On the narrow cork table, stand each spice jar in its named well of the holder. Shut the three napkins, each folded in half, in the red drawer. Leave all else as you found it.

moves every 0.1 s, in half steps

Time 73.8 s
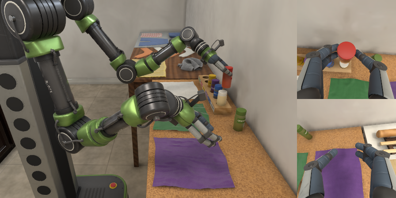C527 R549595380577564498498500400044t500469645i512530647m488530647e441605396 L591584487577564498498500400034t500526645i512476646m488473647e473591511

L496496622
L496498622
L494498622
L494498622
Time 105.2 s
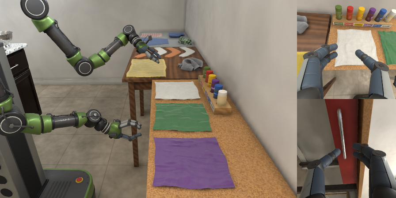C527 R486655471600500498500400501030t500476646i512523647m488523647e368607422 L512593566576564493491500400044t500531646i512470647m488470647e403596549

R534516501
R540516500
R542510500
R544504500
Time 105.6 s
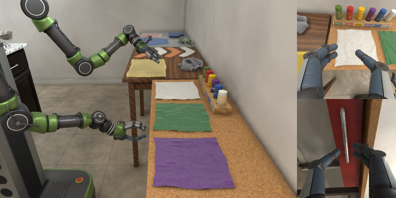C527 R493658471600500498500400501030t500476646i512523647m488523647e373606425 L512593566576564493491500400044t500531646i512470647m488470647e403596549

R544500500
R544500498
R540500496
R534500497
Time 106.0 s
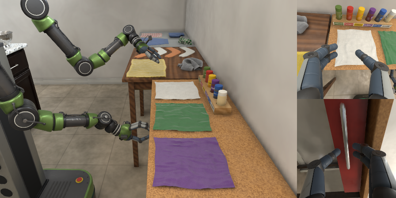C527 R500658471600499498500400501030t500476646i512523647m488523647e379605428 L512593566576564493491500400044t500531646i512470647m488470647e403596549

R522498498
hold
hold
hold
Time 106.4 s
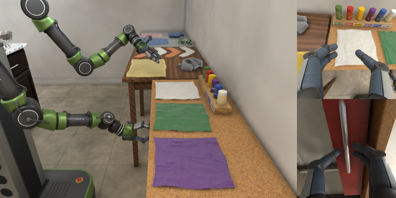C527 R503658471600500498500400501030t500476646i512523647m488523647e381604429 L512593566576564493491500400044t500531646i512470647m488470647e403596549

hold
Rt500505500i500494500m500495500
hold
Rt500505500m500495500
Rt500505500i500494500m500495500
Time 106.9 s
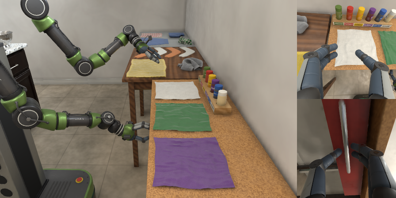C527 R503658471600500498500400501021t500481646i512518647m488519647e381604429 L512593566576564493491500400044t500531646i512470647m488470647e403596549

Rt500505500i500494500m500495500
Rt500505500i500494500m500495500
Rt500505500i500494500m500494500
Rt500505500i500494500m500495500
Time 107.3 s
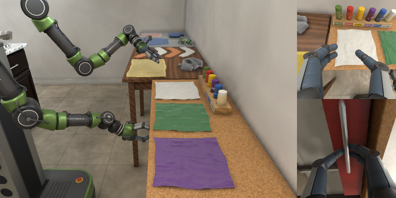C527 R503658471600500498500400501009t500486646i512511647m488513647e381604429 L512593566576564493491500400044t500531646i512470647m488470647e403596549

Rt500505500i500494500m500494500
Rt500505500i500499499m500494500
Rt500501499i500497498m500499499
Rt500511494i500489495m500491496
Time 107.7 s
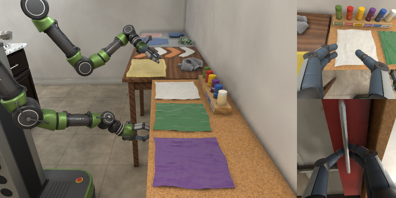C527 R503658471600500498500400501003t500489646i512510647m488510648e381604429 L512593566576564493491500400044t500531646i512470647m488470647e403596549

Rt500521488i500480491m500483491
Rt500528482i500475487m500478488
Ri500478488
Rt500525484m500482490
